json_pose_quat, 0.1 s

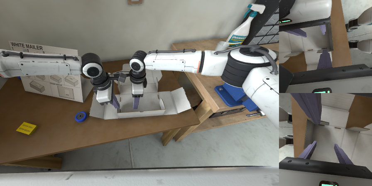R 480 18 61, -1 10 -99, 100 9 0, 79. L 431 107 90, 1 -14 -99, -100 -9 0, 0. Base. Head -1 53. Camera 144 -2 571, 60 -1 -80, -2 -100 0
{"right": {"position": [0.480, 0.018, 0.061], "rotation": [0.036, -0.675, -0.736, -0.035], "gripper": 0.079}, "left": {"position": [0.431, 0.107, 0.090], "rotation": [0.048, 0.735, -0.674, 0.053], "gripper": 0.000}, "base": [0.000, 0.000, 0.000], "head": [-0.022, 0.924]}

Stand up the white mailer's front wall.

{"right": {"position": [0.466, 0.015, 0.105], "gripper": 0.051}, "left": {"position": [0.431, 0.108, 0.087], "rotation": [0.047, 0.735, -0.674, 0.052]}}
